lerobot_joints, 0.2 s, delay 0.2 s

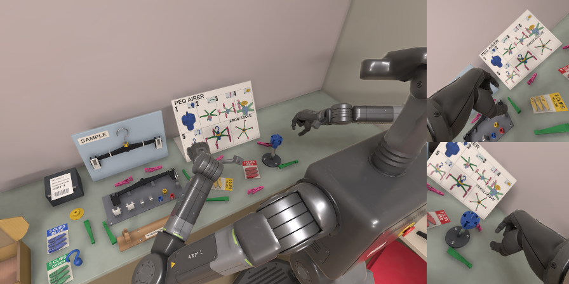R joints 52 72 -68 129 30 -57 65, 432 -258 982, 20 4 -98, 97 10 20, 12, tips 15 28 125, 15 66 125, 6 44 75, -10 40 66, -21 39 60. L joints 20 53 -30 132 25 -63 41, 439 200 1003, 33 -9 -94, -91 24 -34, 32, tips 15 -15 125, 15 -79 125, 6 -44 74, -10 -40 66, -21 -39 59. Torso joints 368. Base. Camera -151 476 1709, 64 -35 -68, -46 -89 1
{"right_j1.pos": 52.2, "right_j2.pos": 72.3, "right_j3.pos": -68.5, "right_j4.pos": 129.4, "right_j5.pos": 29.8, "right_j6.pos": -56.7, "right_j7.pos": 64.9, "right_grip.pos": 12, "right_thumb_x.pos": 14.5, "right_thumb_y.pos": 27.8, "right_thumb_z.pos": 124.7, "right_index_x.pos": 15.3, "right_index_y.pos": 65.6, "right_index_z.pos": 125.4, "right_middle_x.pos": 5.9, "right_middle_y.pos": 43.5, "right_middle_z.pos": 74.7, "right_ring_x.pos": -9.7, "right_ring_y.pos": 40.2, "right_ring_z.pos": 65.9, "right_little_x.pos": -21.5, "right_little_y.pos": 39.2, "right_little_z.pos": 59.6, "left_j1.pos": 20.2, "left_j2.pos": 53.2, "left_j3.pos": -29.8, "left_j4.pos": 132.3, "left_j5.pos": 24.8, "left_j6.pos": -63.5, "left_j7.pos": 41.4, "left_grip.pos": 33, "left_thumb_x.pos": 14.7, "left_thumb_y.pos": -14.6, "left_thumb_z.pos": 124.7, "left_index_x.pos": 15.1, "left_index_y.pos": -78.9, "left_index_z.pos": 125.5, "left_middle_x.pos": 6.2, "left_middle_y.pos": -43.7, "left_middle_z.pos": 74.3, "left_ring_x.pos": -9.9, "left_ring_y.pos": -39.9, "left_ring_z.pos": 65.7, "left_little_x.pos": -21.4, "left_little_y.pos": -39.2, "left_little_z.pos": 59.3, "t1.pos": 367.6, "forward.pos": 0.0, "left.pos": 0.0, "turn_left.pos": 0.0}

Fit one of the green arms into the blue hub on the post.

{"right_j1.pos": 42.4, "right_j2.pos": 68.1, "right_j3.pos": -71.7, "right_j4.pos": 124.2, "right_j5.pos": 20.2, "right_j6.pos": -59.7, "right_j7.pos": 74.1, "right_grip.pos": 12, "right_thumb_x.pos": 14.6, "right_thumb_y.pos": 27.7, "right_thumb_z.pos": 124.7, "right_index_x.pos": 14.7, "right_index_y.pos": 65.7, "right_index_z.pos": 125.5, "right_middle_x.pos": 5.6, "right_middle_y.pos": 43.3, "right_middle_z.pos": 74.0, "right_ring_x.pos": -9.8, "right_ring_y.pos": 39.6, "right_ring_z.pos": 65.5, "right_little_x.pos": -21.3, "right_little_y.pos": 39.2, "right_little_z.pos": 59.7, "left_j1.pos": 20.1, "left_j2.pos": 53.2, "left_j3.pos": -29.8, "left_j4.pos": 132.3, "left_j5.pos": 24.8, "left_j6.pos": -63.4, "left_j7.pos": 41.4, "left_grip.pos": 33, "left_thumb_x.pos": 14.7, "left_thumb_y.pos": -14.6, "left_thumb_z.pos": 124.7, "left_index_x.pos": 15.1, "left_index_y.pos": -78.9, "left_index_z.pos": 125.5, "left_middle_x.pos": 6.2, "left_middle_y.pos": -43.7, "left_middle_z.pos": 74.7, "left_ring_x.pos": -9.9, "left_ring_y.pos": -40.0, "left_ring_z.pos": 65.4, "left_little_x.pos": -21.3, "left_little_y.pos": -39.2, "left_little_z.pos": 59.5, "t1.pos": 367.6, "forward.pos": -0.1, "left.pos": 0.3, "turn_left.pos": 0.0}
